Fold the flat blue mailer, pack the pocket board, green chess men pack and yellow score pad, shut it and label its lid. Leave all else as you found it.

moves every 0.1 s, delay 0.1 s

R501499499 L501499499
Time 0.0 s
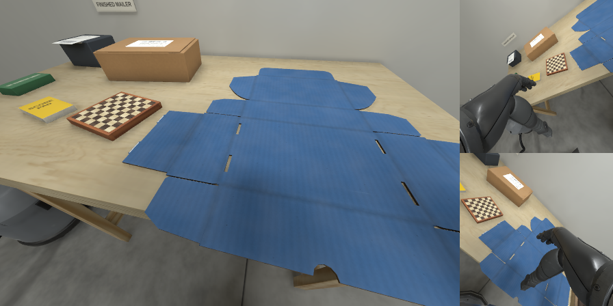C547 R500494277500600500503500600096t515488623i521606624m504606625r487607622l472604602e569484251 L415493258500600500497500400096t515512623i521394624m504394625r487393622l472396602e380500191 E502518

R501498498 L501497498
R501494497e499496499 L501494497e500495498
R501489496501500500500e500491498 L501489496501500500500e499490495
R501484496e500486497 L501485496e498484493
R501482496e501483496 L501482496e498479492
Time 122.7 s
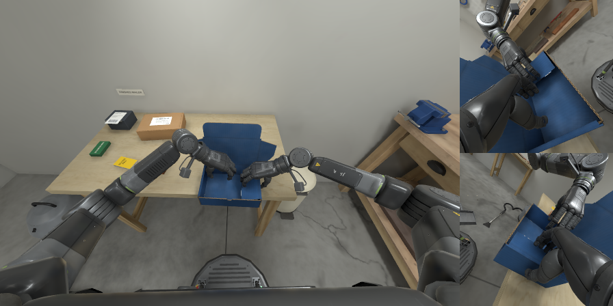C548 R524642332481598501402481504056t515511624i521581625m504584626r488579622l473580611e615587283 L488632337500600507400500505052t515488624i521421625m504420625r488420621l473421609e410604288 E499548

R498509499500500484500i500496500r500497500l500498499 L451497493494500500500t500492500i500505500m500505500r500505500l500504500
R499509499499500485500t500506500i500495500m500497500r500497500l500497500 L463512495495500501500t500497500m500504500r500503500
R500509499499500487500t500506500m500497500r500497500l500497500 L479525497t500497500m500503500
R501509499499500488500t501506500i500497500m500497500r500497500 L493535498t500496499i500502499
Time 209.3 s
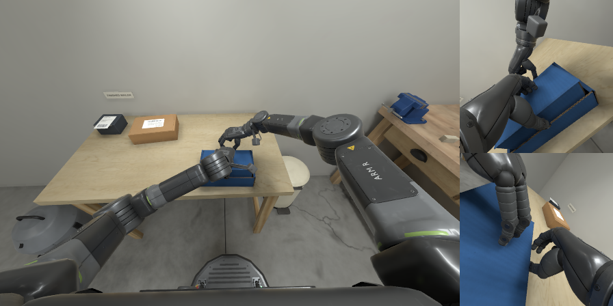C548 R497638380476597504404476514027t517526624i524568625m506567625r490540566l479539560e565564317 L499631348502599516486516402077t514498626i521407626m502405625r487406622l473406607e424611288 E499548

Rt499500500
L500502498499500501500
Rt499501500
hold
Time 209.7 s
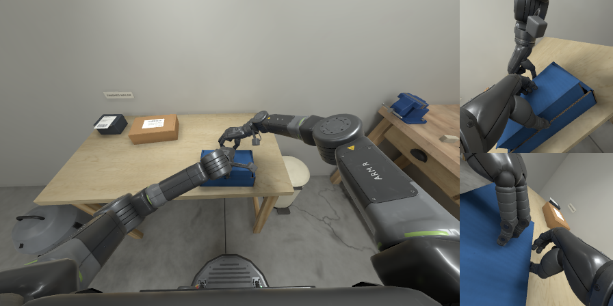C548 R497638380476597504404476514027t516526624i524567625m506567625r490540566l479539560e565564317 L499631348502599515486515402076t514498626i521408626m502405625r487406622l473406607e424610288 E499548

L500501496498500500500
L501502488494500501500
L501503480490500502500
L501504478489501502500t500495500r500499500
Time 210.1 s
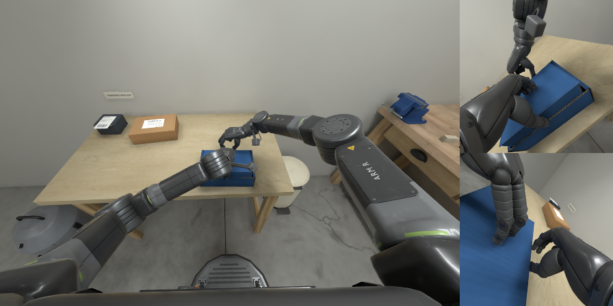C548 R497638380476597504404476514026t516526625i524567625m506567625r490540566l479539560e565564317 L499631345501599510486511402069t513493626i521410626m503407625r487406622l473406607e425610288 E499548

R500496499 L501504482491501501500t500498500e502499501
R500486501 L500507488493500501500
R500475504e502489501 L500508494
R502470505e505486500 L500506497497500500500
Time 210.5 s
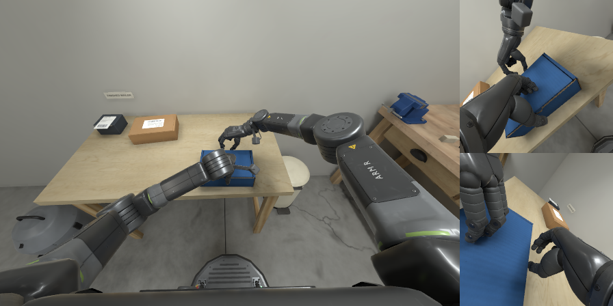C548 R497635381476597504404476514026t516526625i524567625m506567625r490540566l479539560e565563317 L499634339500600500485500401065t513490626i521411626m503409625r487405622l473406607e426611288 E499548

R507470504500501500500 L499500498499500500500
R518474502500503500500 L495488498501500500500
R531477502500505500500 L488476498504500500500
R540480500500507500500 L475466498507500499500
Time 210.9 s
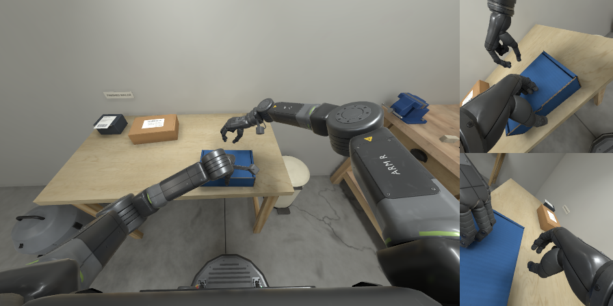C548 R502624383477597504404476516026t516526625i524567625m506567625r490540566l479539560e570556317 L498632339500600500485500401064t513490626i521412626m503411626r487405622l473405607e426611288 E499548

R541482500500507501500 L467465497508500498500
R527489499 L473476497506500499500
R510496499500502500500 L488490498
R500499499
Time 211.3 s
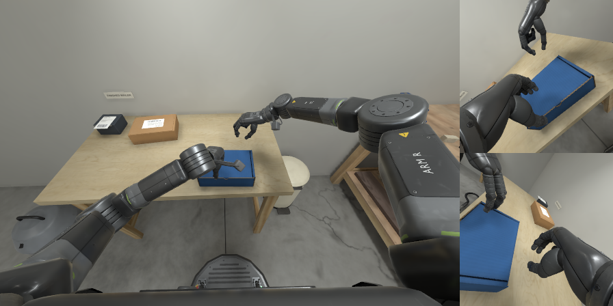C548 R514619383476597506406475523026t516526625i524567625m506567625r490540566l479539560e582550314 L488621338501600509485509401064t513490626i521412626m503411626r487405622l473405607e416608287 E499548

hold
hold
B500503498
B501511490
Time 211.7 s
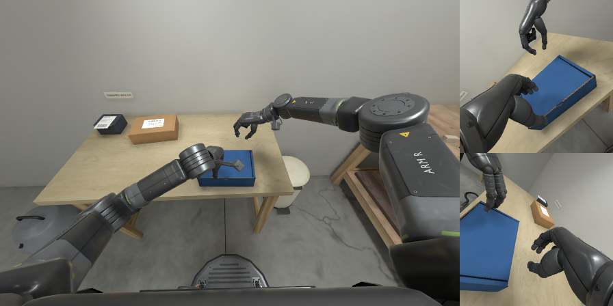C548 R515619383476597506406476524026t516526625i524567625m506567625r490540566l479539560e582550314 L488621338501600508485508401064t513490626i521412626m503411626r487405622l473405607e416608287 E499548

B503523480
B506536469
B507547460
B509555453
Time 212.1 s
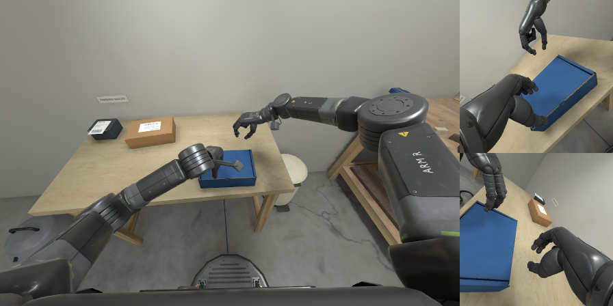C548 R513619384476597506406475524026t516526625i524567625m506567625r490540566l479539560e581550315 L487621339501600509485509401064t513490626i521412626m503411626r487405622l473405607e415608286 E499548

B509559449
B510561448
B510560448
B510557450
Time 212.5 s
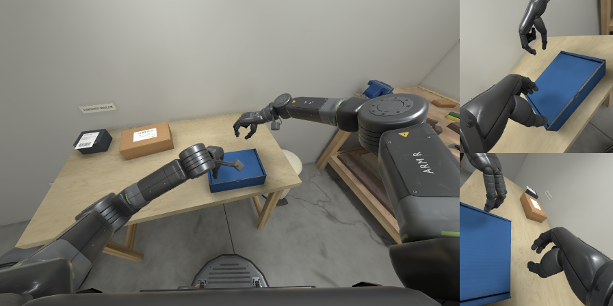C548 R515619384477597506406476524026t516526625i524567625m506567625r490540566l479539560e584550316 L488621339501600508485508401064t513490626i521412626m503411626r487405622l473405607e418608286 E499548

B508551455
B507543463
B505533472
B503520483
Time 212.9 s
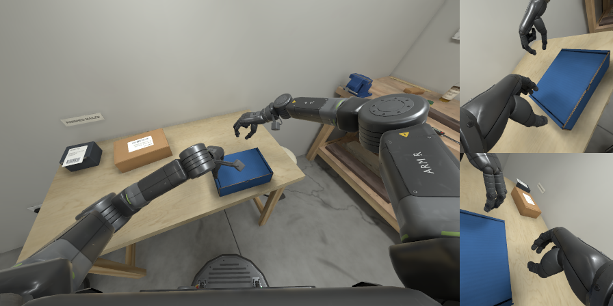C548 R515619383477597506406476524026t516526625i524567625m506567625r490540566l479539560e585550314 L489621339501600508485509401064t513490626i521412626m503411626r487405622l473405607e419608286 E499548

B501508492
hold
hold
hold
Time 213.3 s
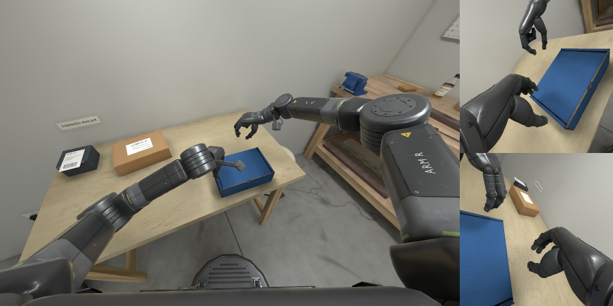C548 R515619383476597506406475524026t516526625i524567625m506567625r490540566l479539560e583550314 L489621338501600508485508401064t513490626i521412626m503411626r487405622l473405607e417608287 E499548

hold
hold
hold
hold
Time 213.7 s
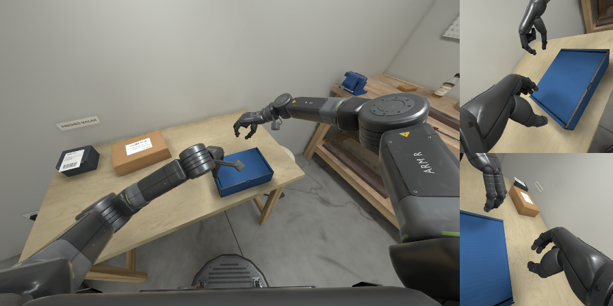C548 R515619383476597506406476524026t516526625i524567625m506567625r490540566l479539560e583550314 L488621338501600508485508401064t513490626i521412626m503411626r487405622l473405607e416608287 E499548

hold
R513498488500496497500t499505500i500497500m500497500 L477499497505497502500t502510498i503499499m503503499r500529493l501518503
R525497477499493493500t499506500i500495500m500495500 L452500495509493504500t502504498i503505499m503509499r502555462l505547492
R532496470499491491500i500495500 L435500493512491506500t501498499i502510500m503512500r503547445l507554466
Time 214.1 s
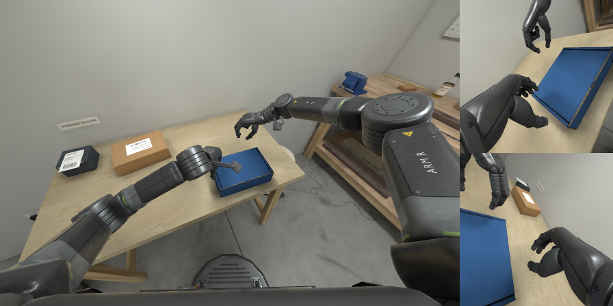C548 R517619381479598505405478521022t515529625i524566625m506565625r490540566l479539560e583549313 L483621338499599512488512401068t514495625i523412626m505413625r487425618l474418610e414608286 E499548

R531497468499490491500t500504499i500499500m500499500 L435500493512491506500t500491499i500512500m501512500l504532450e449490465
R531497470498490491500t501511497i499495499m500496499r500500498l500500498e522489488 L436500494512491506500t500489500i500512500m500511500e451485464
R533498471498490491500t500503499i500499500m500499500r500500499l500500499e523493487 L436501495512491506500t500489500i500512500e452481460
R532498472498491491500t501506498i500496499m500497499r500500499l500500499e523495486 L438501495511491506500t500488500i500505500m500504500e457479458
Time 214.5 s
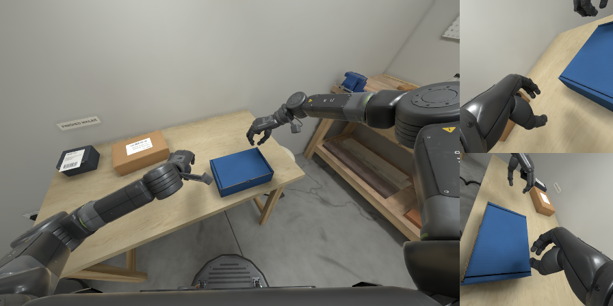C548 R531618370490600502401490509008t515538623i523561625m506561625r490540565l478539559e593542309 L457621337489596527498527404043t515486624i524426625m506428625r490460567l479462561e394604272 E499548

R530498473499491491500t500494501i501501500m500500501r500500501l501500501e522495486 L438501495511491506500t500493500i500502500m500501500e460474458
R520498481499494494500 L438501494512491506500t501493499i499505499m500505499r500499499l500500499e463470458
R509499491i500501501 L437502494512491507500t500499500i500503500m500501500l501500500e467466460
L437501494512491507500t500497500m500501500e472464463
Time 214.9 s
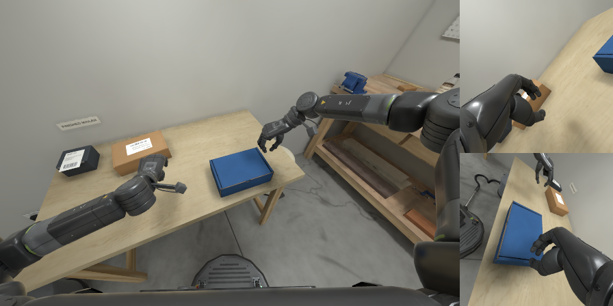C548 R541618361500600500400500499012t515534624i524561625m507561626r490540566l479539560e602540304 L432622335477589540507542410028t515475624i523433625m506433624r490460566l479461559e378594256 E499548

L437501495512491506500t501485496i500506498m500506498r500500498l500499498e476461467
L438502495512491506500t500499500i500499500m500500501r500500501l500499500e481462473
L438501495512491506500t500503501m500499501l500500501
L438501495512491506500i500496501
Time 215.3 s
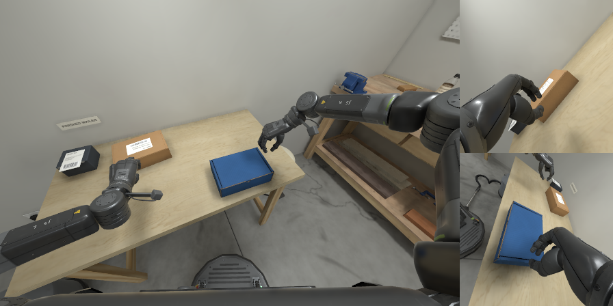C548 R541618361500600500400500499013t515533624i524561626m507561626r490540566l479539560e602540304 L407622334465579550513557419020t515469623i523435625m506434625r490459565l479460559e368579242 E499548

L439501495512491506500
L438502495512491506500
L438502495512491506500
L438501495511491506500
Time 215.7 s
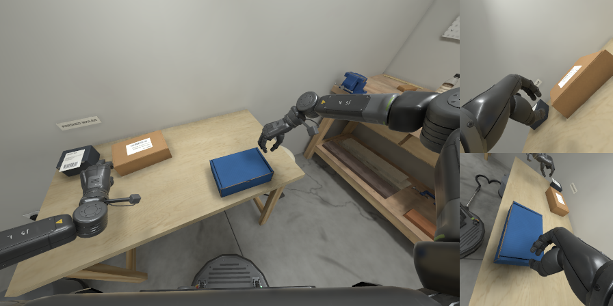C548 R541618361500600500400500499013t515533624i524561626m507561626r490540566l479539560e602540304 L382623332453567557516571431026t515474625i523432625m506433625r490459566l479461560e365568237 E499548

L438501495511490506500
L438501496512490506500
L438502496512490506500
L440502496512491506500
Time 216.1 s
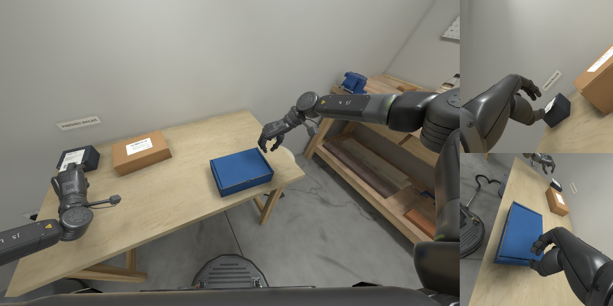C548 R541618361500600500400500499013t515533624i524561626m507561626r490540566l479539560e602540304 L357623331440553560518582445026t515474625i523432625m506433625r490459566l479461560e364565235 E499548

L442503497511491506500
R501499499 L451509503509493505500
L462514510506495504500
L476522518504497502500e512538513
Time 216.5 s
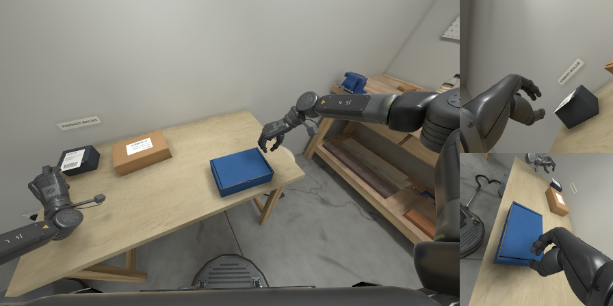C548 R541618361500600500400500499013t515533624i524561626m507561626r490540566l479539560e602540304 L335625331431540560516590459026t515474625i523432625m506433625r490459566l479461560e366572236 E499548

L485525522
L495519517
hold
L502499500
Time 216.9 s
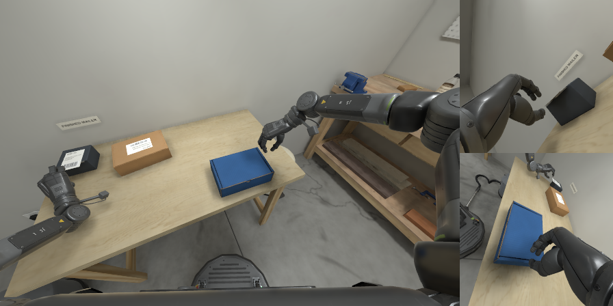C548 R541618361500600500400500499013t515533624i524561626m507561626r490540566l479539560e602540304 L329633337429538560516591461026t515474625i523432625m506433625r490459566l479461560e371585240 E499548

hold
hold
hold
hold
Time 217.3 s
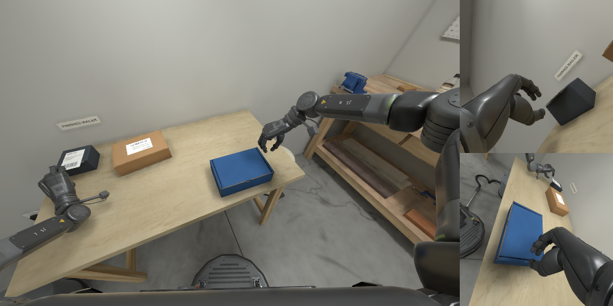C548 R541618361500600500400500499013t515533624i524561626m507561626r490540566l479539560e602540304 L329633338429538560516591461026t515474625i523432625m506433625r490459566l479461560e371586241 E499548

hold
hold
R502499499 L497503506
L493507514
L491507519
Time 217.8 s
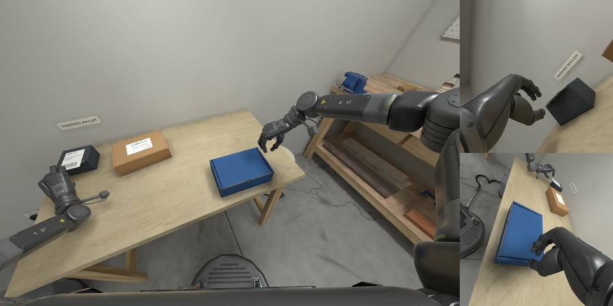C548 R541618361500600500400500499013t515533624i524561626m507561626r490540566l479539560e602540304 L328634338429538560516591461026t515474625i523432625m506433625r490459566l479461560e371586241 E499548

L493503518
L494500517
R501499499 L495499515
L497498510
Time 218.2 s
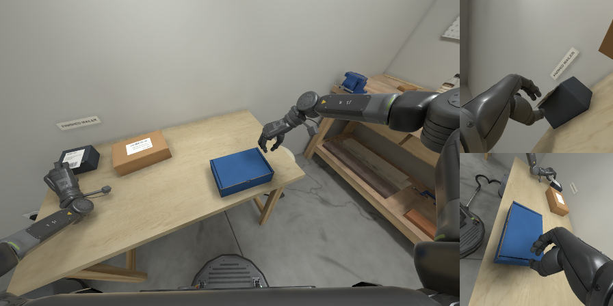C548 R541618361500600500400500499013t515533624i524561626m507561626r490540566l479539560e602540304 L325636346429538560516591461026t515474625i523432625m506433625r490459566l479461560e375592247 E499548

hold
hold
hold
hold
hold
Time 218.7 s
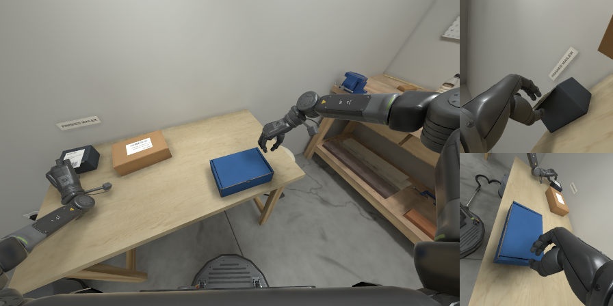C548 R541618361500600500400500499013t515533624i524561626m507561626r490540566l479539560e602540304 L324636349429538560516591461026t515474625i523432625m506433625r490459566l479461560e376594249 E499548

L501497498
hold
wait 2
Lt500496500i500502500m500502500
Lt500494500i500504500m500505500
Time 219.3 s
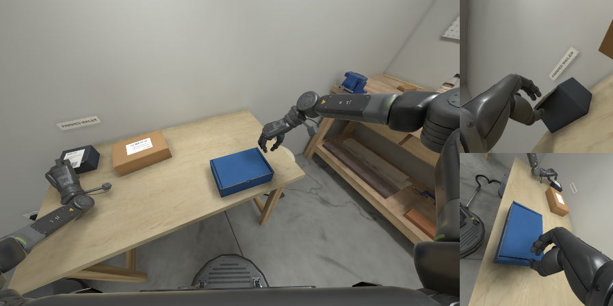C548 R541618361500600500400500499013t515533624i524561626m507561626r490540566l479539560e602540304 L324636348429538560516591461026t515474625i523433625m506433625r490459566l479461560e376593249 E499548

Lt500494500i500504500
Lt500495500i500505500m500505500
Lt500495500i500505500m500505500
Lt500495500i500505500m500505500
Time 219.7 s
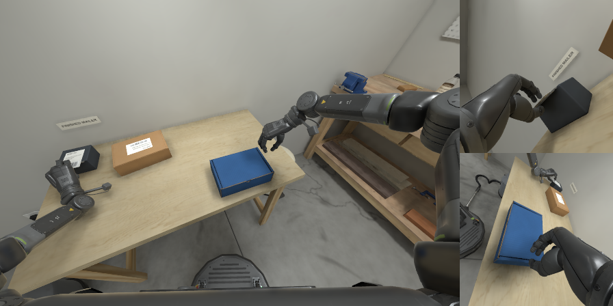C548 R541618361500600500400500499013t515533624i524561626m507561626r490540566l479539560e602540304 L324636348429538560516591461013t515467625i523438625m506439625r490459566l479461560e376593249 E499548

Lt500495500i500505500m500505500
Lt500495500i500505500m500505500
Lt500495500i500505500m500505500
Lt500495500i500501500m500505500
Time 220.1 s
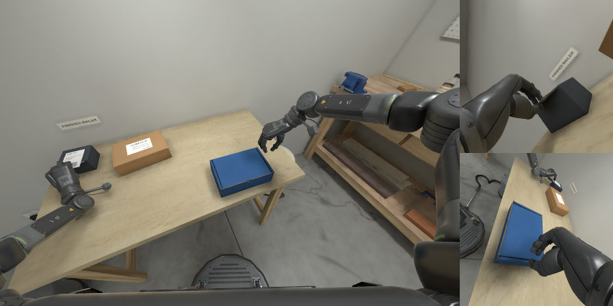C548 R541618361500600500400500499013t515533624i524561626m507561626r490540566l479539560e602540304 L324636348429538560516591461002t515461625i524444626m506445625r490459566l479461560e376593249 E499548

Lt500495498i499503499m500501499r500500499l500500499
Lt501490495i499506497m500503497r500500497l500500497
Lt501486494i498508497m500505496l501500497
Lt501488495r500500497
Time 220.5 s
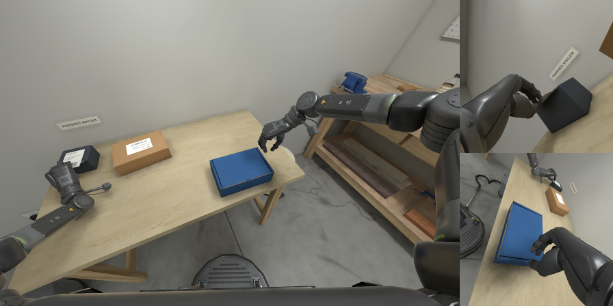C548 R541618361500600500400500499013t515533624i524561626m507561626r490540566l479539560e602540304 L324636348429538560516591462000t516458624i524444625m506447625r490459564l479461558e376593249 E499548

Lr500500497l501499497
L501496499499500500500t501489496i499507497m499506497
L501492499r499500497l500500498
L501488499r499500497l500500498
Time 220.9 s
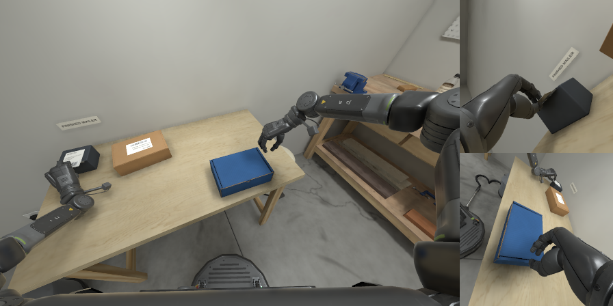C548 R541618361500600500400500499013t515533624i524561626m507561626r490540566l479539560e602540304 L324635348429538559516591461000t515458624i523445625m506447624r491459561l479460555e376593249 E499548

L502486498
L504484494r500499497l500499498
L505482489
L507479484
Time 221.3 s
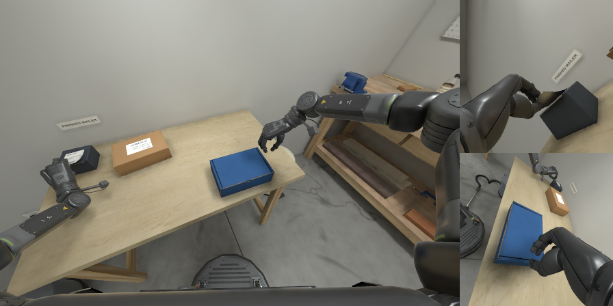C548 R541618361500600500400500499013t515533624i524561626m507561626r490540566l479539560e602540304 L324631347429539559516590461000t515457623i523446625m506447624r490459558l479459552e373590247 E499548

L508475480r500499499l500499499
L509471478
L509467476
L510465476r500499499
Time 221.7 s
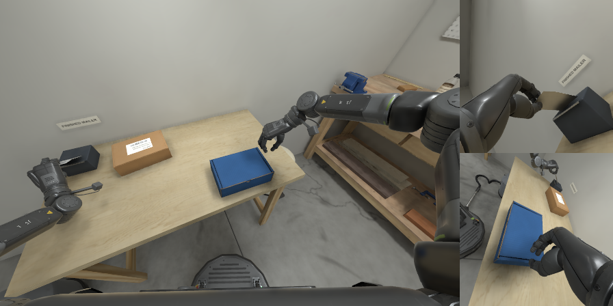C548 R541618361500600500400500499013t515533624i524561626m507561626r490540566l479539560e602540304 L327621340429538559516590461000t515457623i523446625m506447624r490458557l478458551e368579240 E499548

L511467476
L510473477
L509480480
L505489487
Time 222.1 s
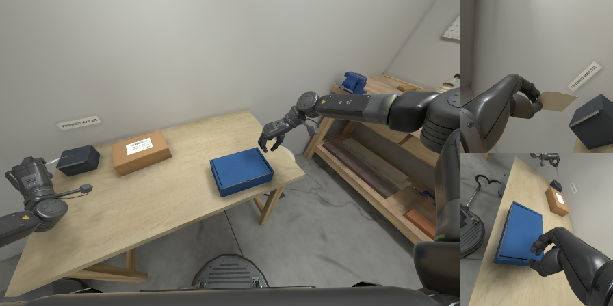C548 R541618361500600500400500499013t515533624i524561626m507561626r490540566l479539560e602540304 L331610331429538559516590461000t515457623i523446625m506447624r490457556l478458551e364562235 E499548

L502495494
hold
hold
hold
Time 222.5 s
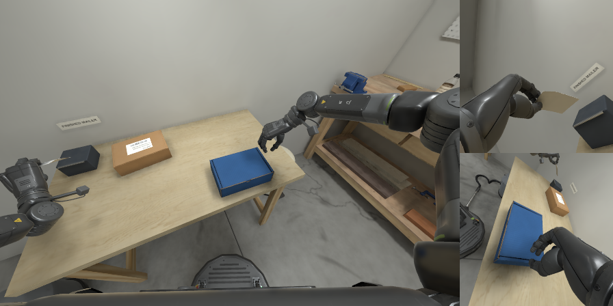C548 R541618361500600500400500499013t515533624i524561626m507561626r490540566l479539560e602540304 L332608329429539559516590461000t515457623i523446625m506447624r490457556l478458551e364557235 E499548

L526498501500507500500
L551498503500514500500
L566498504500519500500
L566498504501519500500
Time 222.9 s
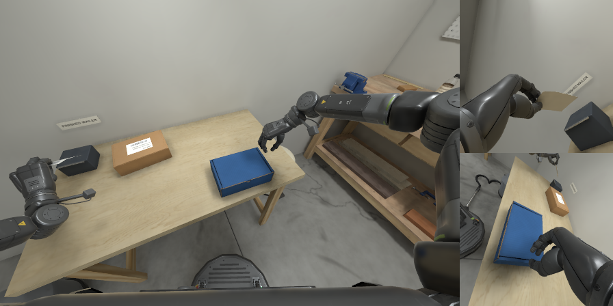C548 R541618361500600500400500499013t515533624i524561626m507561626r490540566l479539560e602540304 L344608330437539567512590459000t515457623i523446625m506447624r490457556l478458551e364556235 E499548

L565498504501519500500
L565499504500519500500
L565499504500520500500
L566499505500520500500
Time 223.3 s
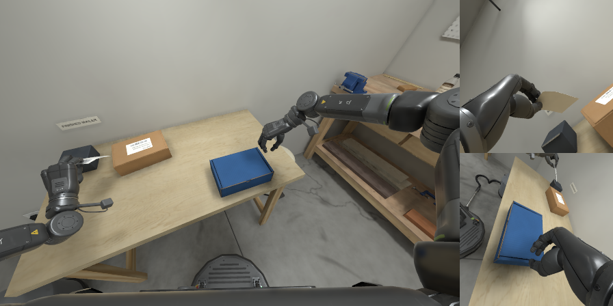C548 R541618361500600500400500499013t515533624i524561626m507561626r490540566l479539560e602540304 L370608333455538581501591458000t515457623i523446625m506447624r490457556l478458551e364557235 E499548

L565499505500519500500
L566498505500519500500
L566499505500520500500
L565498505501520500500
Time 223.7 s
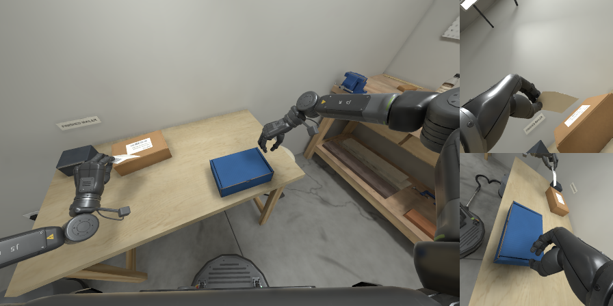C548 R541618361500600500400500499013t515533624i524561626m507561626r490540566l479539560e602540304 L396608335477539589491590458000t515457623i523446625m506447624r490457556l478458551e364563235 E499548

L565498506500520500500
L564498506500519500500e506527507
L565499506500519500500e508529511
L566499506500520500500
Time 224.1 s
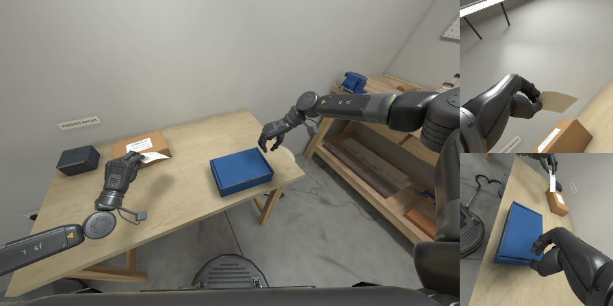C548 R541618361500600500400500499013t515533624i524561626m507561626r490540566l479539560e602540304 L422608338501539592480590462000t515457623i523446625m506447624r490457556l478458551e366573236 E499548

L565499506500520500500
L565499506500520500500
L565499507500519500500
L565499507500519500500
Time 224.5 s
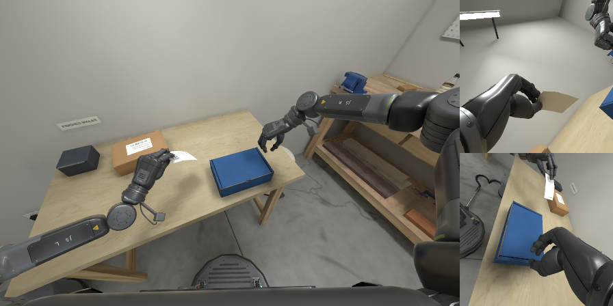C548 R541618361500600500400500499013t515533624i524561626m507561626r490540566l479539560e602540304 L448608341524538589471591469000t515457623i523446625m506447624r490457556l478458551e370586242 E499548

L565499507500520500500e523529530
L565499507500520500500e525525534
L564499507500519500500e527522537
L564500507499518500500
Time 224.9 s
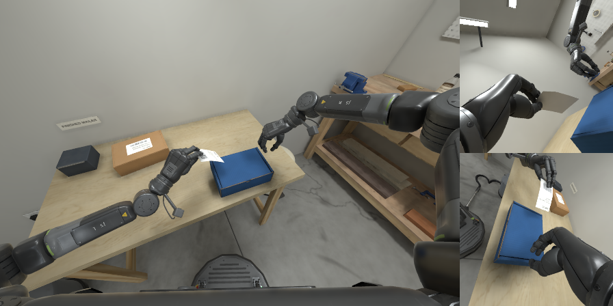C548 R541618361500600500400500499013t515533624i524561626m507561626r490540566l479539560e602540304 L474608344546538580464591477000t515457623i523446625m506447624r490457556l478458551e379598253 E499548

L561503509499516500500
L557506511500512500500
L553511513500508500500
L546514513
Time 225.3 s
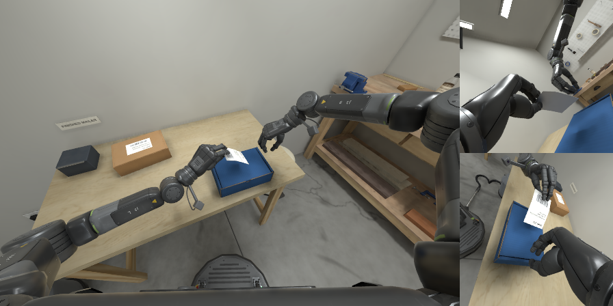C548 R541618361500600500400500499013t515533624i524561626m507561626r490540566l479539560e602540304 L498609347561538570461591485000t515457623i523446625m506447624r490457556l478458551e391605267 E499548

L529510508
hold
L500499499
hold
